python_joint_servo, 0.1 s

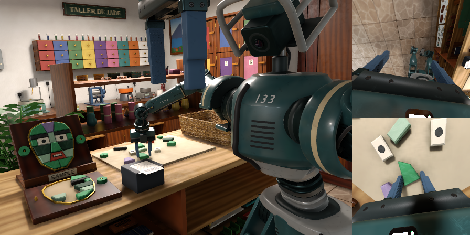R joints 53 110 -78 96 -91 66 89, 237 -652 33, -3 -17 -98, -99 16 0, 44. L joints -28 141 58 82 134 -109 37, 409 252 423, 0 0 -100, 0 -100 0, 110. Torso joints 377. Base. Camera 528 572 438, -35 -92 -19, -93 36 -5
right.servo_j([0.925, 1.919, -1.363, 1.674, -1.581, 1.145, 1.554])
right.gripper.move(0.044)
left.servo_j([-0.481, 2.469, 1.017, 1.427, 2.333, -1.900, 0.646])
left.gripper.move(0.110)
torso.move(0.377)
base.move(0.000, 0.000, 0.000)

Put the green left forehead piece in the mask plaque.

right.servo_j([0.926, 1.925, -1.353, 1.678, -1.578, 1.155, 1.552])
right.gripper.move(0.034)
